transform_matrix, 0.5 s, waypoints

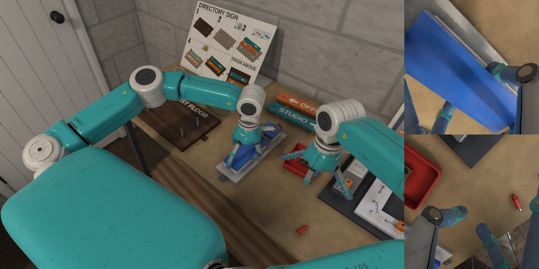R 430 -286 114, 0 0 -100, -99 17 0, 18, tips 0 -15 123, 93 0 111, 0 16 124, -90 0 114. L 465 -72 39, -1 0 -100, -17 -99 0, 51, tips 0 32 123, 87 0 115, 0 -33 123, -82 0 118. Base. Camera -33 -296 704, 53 43 -73, 58 -81 -5
right matrix: -0.170 -0.985 -0.003 0.430 -0.985 0.170 -0.003 -0.286 0.003 0.003 -1.000 0.114; gripper: 0.018; thumb: 0.000 -0.015 0.123; index: 0.093 0.000 0.111; middle: 0.000 0.016 0.124; ring: -0.090 0.000 0.114
left matrix: 0.985 -0.173 -0.007 0.465 -0.173 -0.985 0.001 -0.072 -0.007 0.000 -1.000 0.039; gripper: 0.051; thumb: 0.000 0.032 0.123; index: 0.087 0.000 0.115; middle: 0.000 -0.033 0.123; ring: -0.082 0.000 0.118
base: 0.000 0.000 0.000

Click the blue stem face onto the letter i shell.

right matrix: -0.170 -0.985 -0.003 0.430 -0.985 0.170 -0.003 -0.286 0.004 0.003 -1.000 0.114; index: 0.096 0.000 0.108; ring: -0.094 0.000 0.110
left matrix: 0.985 -0.172 -0.007 0.465 -0.172 -0.985 0.001 -0.072 -0.007 0.000 -1.000 0.030; gripper: 0.036; thumb: 0.000 0.004 0.110; index: 0.083 0.000 0.117; middle: 0.000 0.005 0.102; ring: -0.078 0.000 0.120
